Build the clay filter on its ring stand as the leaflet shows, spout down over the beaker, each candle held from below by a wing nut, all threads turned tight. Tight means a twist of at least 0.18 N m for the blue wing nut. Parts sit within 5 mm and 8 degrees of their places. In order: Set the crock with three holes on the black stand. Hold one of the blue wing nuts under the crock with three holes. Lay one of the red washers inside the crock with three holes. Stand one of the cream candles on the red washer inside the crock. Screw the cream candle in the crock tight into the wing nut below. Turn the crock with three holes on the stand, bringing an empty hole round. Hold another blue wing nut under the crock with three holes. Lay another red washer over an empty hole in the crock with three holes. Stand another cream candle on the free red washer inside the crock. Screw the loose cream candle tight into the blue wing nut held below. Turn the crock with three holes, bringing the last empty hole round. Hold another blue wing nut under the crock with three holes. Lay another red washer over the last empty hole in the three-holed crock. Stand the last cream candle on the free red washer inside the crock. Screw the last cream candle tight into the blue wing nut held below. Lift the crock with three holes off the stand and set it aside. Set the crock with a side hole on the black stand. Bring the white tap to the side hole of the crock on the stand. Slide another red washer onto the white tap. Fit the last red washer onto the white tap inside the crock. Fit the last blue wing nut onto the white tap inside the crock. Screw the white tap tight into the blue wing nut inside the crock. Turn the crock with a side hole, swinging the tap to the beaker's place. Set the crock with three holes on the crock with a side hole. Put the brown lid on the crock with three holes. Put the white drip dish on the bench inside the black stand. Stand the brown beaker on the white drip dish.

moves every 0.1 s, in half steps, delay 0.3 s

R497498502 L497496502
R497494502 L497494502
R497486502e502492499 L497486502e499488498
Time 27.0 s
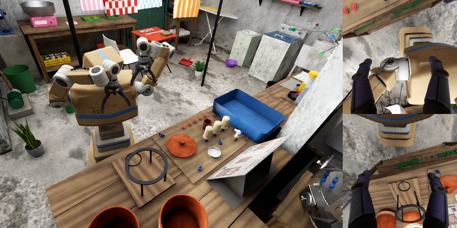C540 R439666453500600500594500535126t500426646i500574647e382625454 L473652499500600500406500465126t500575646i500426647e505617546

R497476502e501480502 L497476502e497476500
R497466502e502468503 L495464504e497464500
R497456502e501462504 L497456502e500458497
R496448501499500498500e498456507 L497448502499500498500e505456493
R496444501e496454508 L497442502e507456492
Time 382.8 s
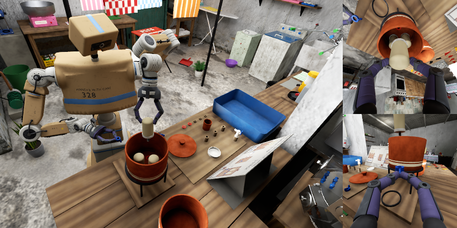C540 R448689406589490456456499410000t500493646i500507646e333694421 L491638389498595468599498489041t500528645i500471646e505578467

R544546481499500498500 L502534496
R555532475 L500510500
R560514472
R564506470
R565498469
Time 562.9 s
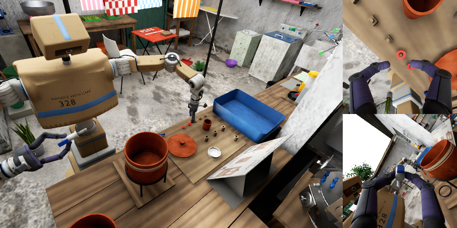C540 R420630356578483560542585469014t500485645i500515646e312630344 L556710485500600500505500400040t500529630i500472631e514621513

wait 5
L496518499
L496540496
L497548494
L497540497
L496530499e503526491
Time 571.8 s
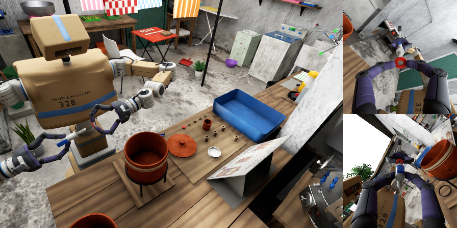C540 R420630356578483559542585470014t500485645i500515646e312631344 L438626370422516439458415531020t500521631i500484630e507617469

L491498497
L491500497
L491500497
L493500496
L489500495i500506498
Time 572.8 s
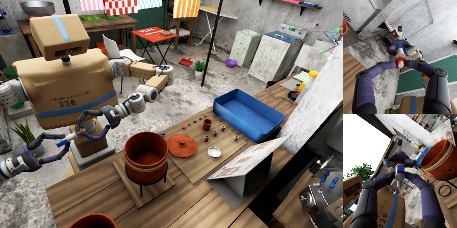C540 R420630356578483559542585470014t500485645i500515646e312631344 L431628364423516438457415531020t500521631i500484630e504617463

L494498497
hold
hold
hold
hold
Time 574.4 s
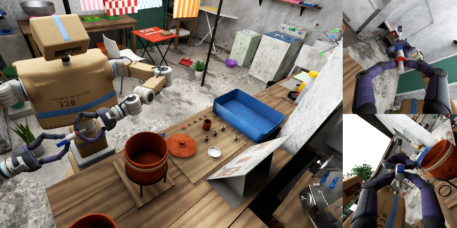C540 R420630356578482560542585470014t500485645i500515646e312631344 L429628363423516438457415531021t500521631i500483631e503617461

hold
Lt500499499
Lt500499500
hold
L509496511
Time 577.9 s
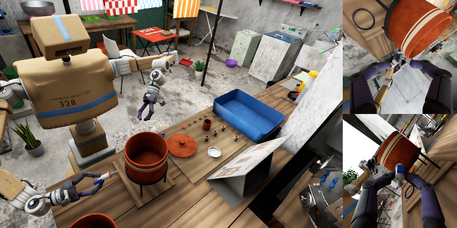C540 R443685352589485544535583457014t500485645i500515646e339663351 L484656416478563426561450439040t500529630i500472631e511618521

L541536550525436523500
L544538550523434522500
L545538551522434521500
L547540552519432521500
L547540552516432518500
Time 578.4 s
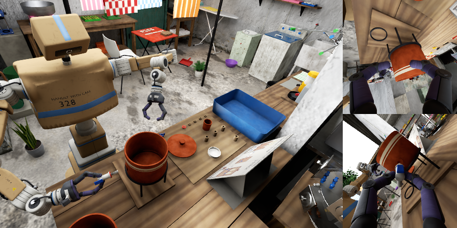C540 R443685352589486543534583457014t500485645i500515646e339663351 L496667429500577437595480475040t500529630i500472631e510618525

L548542554515430514500
L548542554512430511500
L550544555510428510500e503492489
L551544559509428508500e501488490
L554544559504428504500e500486489
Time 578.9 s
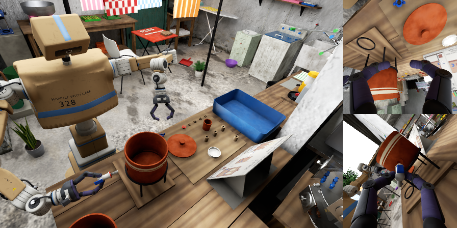C540 R443685352589486543534583457014t500485645i500515646e339663351 L510678443520587455594496533040t500529630i500472631e510619525

L555548561504428501500e504492493
L560550565501428499500
L561552569500428497500
L563558570498430493500
L563562568495434490500
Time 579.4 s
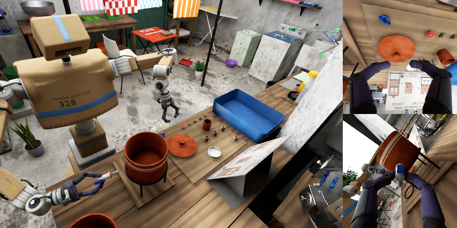C540 R443685352589486543534583457014t500485645i500515646e338663351 L525691459537590478555498584040t500529630i500472631e510619524

L550564555495444490500
L534560540495458490500
L515536519498476493500
L503510506
hold
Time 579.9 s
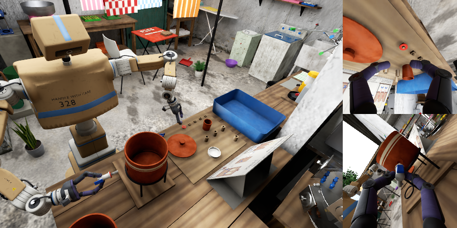C540 R443685352589486543534583457014t500485645i500515646e338663351 L541708476548588500501499600040t500529630i500472631e511624523

hold
hold
hold
L496496499
L494496495
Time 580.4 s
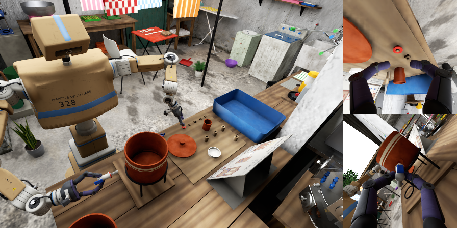C540 R443685352589486543534583457014t500485645i500515646e338663351 L542711477550587503494500600040t500529630i500472631e512625522

hold
hold
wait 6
L503518500
L507538498
L508542500
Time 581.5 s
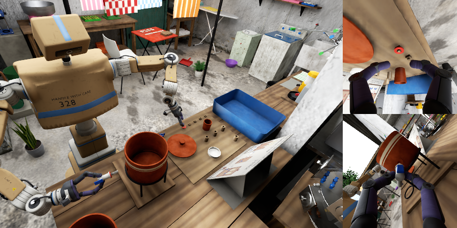C540 R443685352589486543534583457014t500485645i500515646e338663351 L542711476550587503494500600040t500529630i500472631e512625521

L507536501499502499500
L504526501e501518501
L503518500e500518500
L500508500
hold
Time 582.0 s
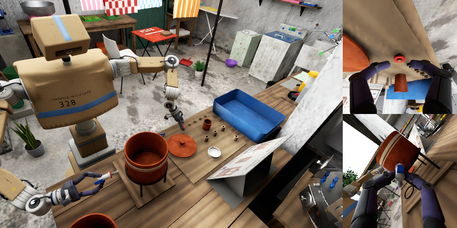C540 R443685352589486543534583457014t500485645i500515646e338663351 L544722476550587503495500600040t500529630i500472631e513629519

hold
Lt500493500i500505500
hold
Li500505500
Li500505500
Lt500499500i500505500
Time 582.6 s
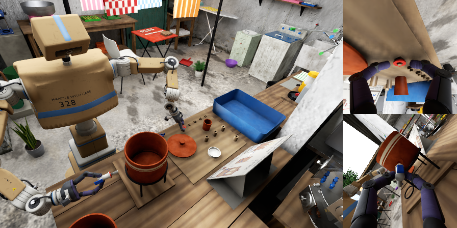C540 R443685352589486543534583457014t500485645i500515646e338663351 L545723476550587502495500600035t500525630i500474631e512630519

Lt500499500i500505500
Lt500498500i500505500
Lt500497500i500505500
Lt500501500i500501500
Lt500499499i500503498
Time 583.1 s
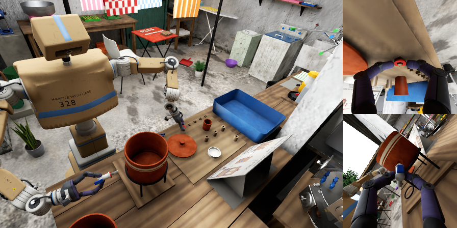C540 R443685352589486543534583457014t500485645i500515646e338663351 L545723476550587502495500600023t500521630i500481631e512630519

L499498501t500498498i500504497
Lt500496498i500505497
Li500505498
Lt500498500i500504499
hold
R499496501
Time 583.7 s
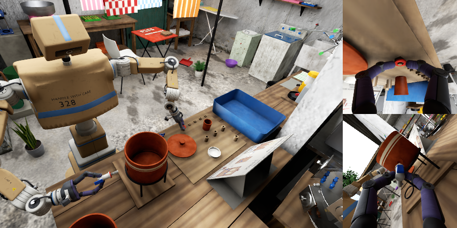C540 R443685352589486543534583457014t500485645i500515646e338663351 L545722476550587502495500600021t500520629i500483630e512630519

R507490513497502503500
R518484522497504506500 Lt500498499
R525484526497504509500 Li500505498
R525486523497504509500 Li500504498
R515490514 Li500505498
R503494506 Lt500497499
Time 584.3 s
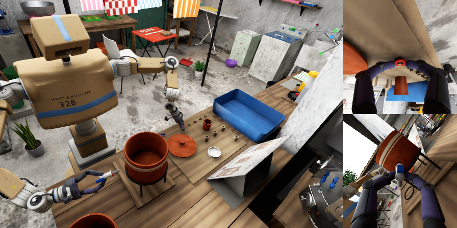C540 R446684355590489542531584455014t500485645i500515646e339659349 L545722476550586502495500600021t500520630i500483631e512630519

Li500506498
hold
hold
R502494504499500501500
R506492505497500503500
R509492505
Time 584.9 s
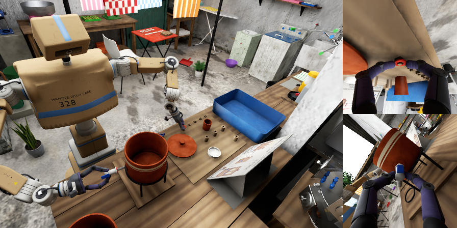C540 R449683357591492541528584454014t500485645i500515646e339657348 L545722476550587502495500600021t500520630i500483631e512630519

R509496505
R507496504
R506496505
R506496505
R507496507
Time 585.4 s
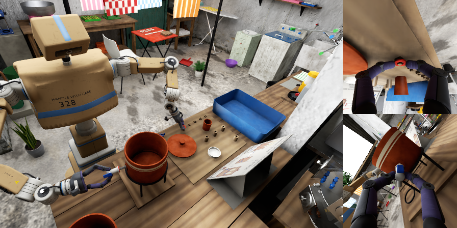C540 R452682358591493541527584453014t500485645i500515646e341656348 L545722476550587502495500600021t500520630i500483631e512630519

R509496505
R509496505
R506496505
R506496505
R506496505
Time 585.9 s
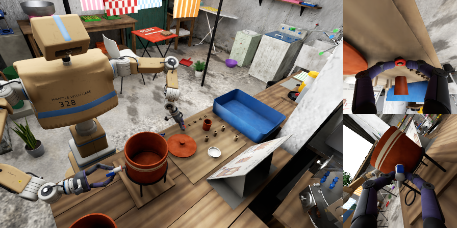C540 R454682359591493541527584453014t500485645i500515646e343656348 L545722476550587502495500600021t500520630i500483631e512630519

R507496507
R507496507
R509496505
R507496504
R506496505
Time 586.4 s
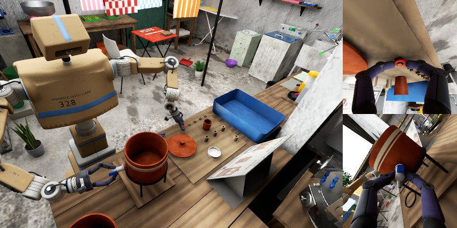C540 R457682360591493541527584453014t500485645i500515646e345656349 L545722476550587502495500600021t500520630i500483631e512630519

hold
R496498502 Lt500499499i500504498
hold
hold
Lt500498500
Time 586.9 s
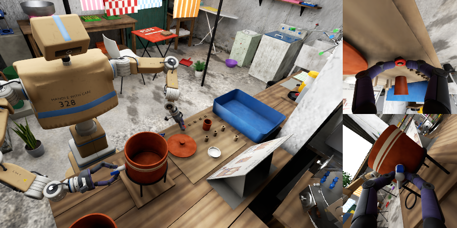C540 R458681360591493541527584453014t500485645i500515646e346656349 L545722476550586502495500600021t500520630i500483631e512630519

hold
L499496501
hold
L497492500
L497488500
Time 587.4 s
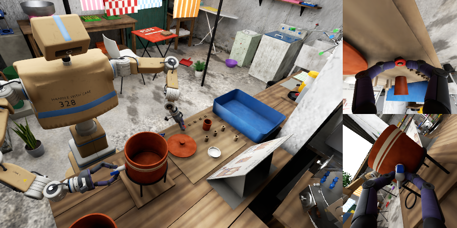C540 R458682361591493541527584453014t500485645i500515646e346656349 L545722476550587502495500600021t500520630i500483630e512630519

L499486501
L499486501
L497488500
L496480499
L493452496497498503500
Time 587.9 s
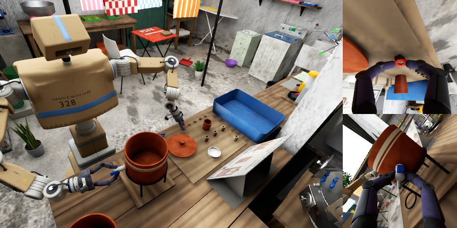C540 R458682361591493541527584453014t500485645i500515646e346656349 L545720476550586502495500600021t500520630i500483630e512629520

L483428486493492507500
L465416470485486513500
L451418453479482519500e501460484
L442422445477478525500t500497498i500504498e502450477
L439424442477478528500i500505498e499444480
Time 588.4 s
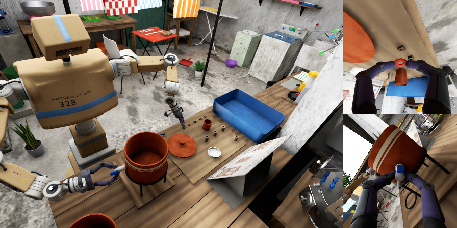C540 R458682361591493541527584453014t500485645i500515646e346656349 L540706472544590498488508599021t500520630i500483630e512626522

L436424442475478529500t500496498e497450483
L436426442475480529500i500506498e495460490
L436426440475480532500e494458495
L437428441475482532500e493462496
L436426440476484535500e493468496
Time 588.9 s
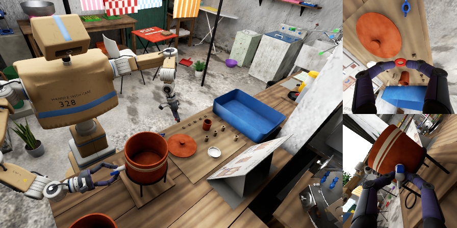C540 R458682361591493541527584453014t500485645i500515646e346656349 L524687456524596484466524591020t500520630i500483631e511614519

L436426442476488535500
L436426442477490536500
L437428441478494535500
L437430435480496536500
L440436430483498536500
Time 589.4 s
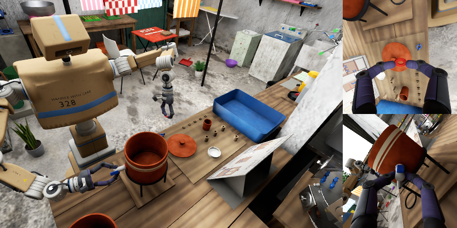C540 R458682361591493541527584453014t500485645i500515646e346656349 L509671442501594467449529581020t500520630i500483631e509607519

L444444422485502536500
L448452412487506534500
L456466404490508531500
L462476398492510531500
L466484393495512528500
